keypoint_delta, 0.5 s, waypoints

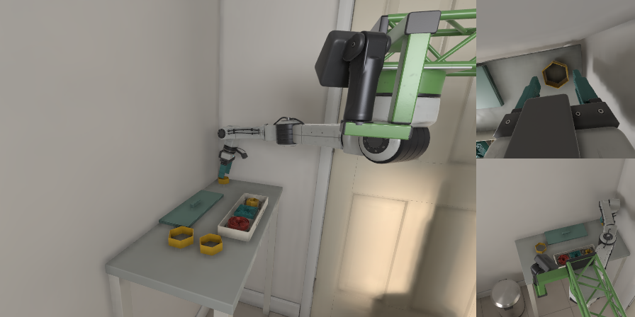R -59 383 1160, -20 98 7, 31 0 95, 68. Camera 434, 1 25 97, 100 -4 0

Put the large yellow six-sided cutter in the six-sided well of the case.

R500520500501500500501500500
